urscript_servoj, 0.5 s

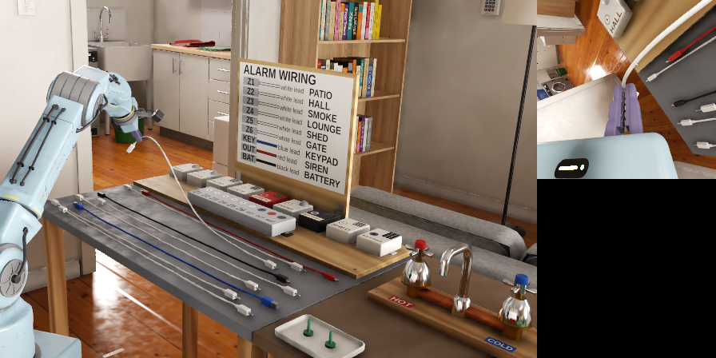R joints 1 45 23 59 -51 48 -93, 813 92 953, 66 -4 -75, -71 -37 -60, 3. Torso joints 356. Base. Camera -759 -726 1344, 93 25 -28, 27 -96 4
servoj([0.0238, 0.7924, 0.3976, 1.0355, -0.8982, 0.8340, -1.6161])
rq_move(245)
set_torso([0.356])
set_base([0.000, 0.000, 0.0000])

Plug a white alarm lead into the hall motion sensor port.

servoj([-0.1582, 0.8643, 0.1402, 0.9701, -1.2284, 0.7151, -1.6581])
rq_move(255)
set_base([0.000, 0.000, -0.0002])
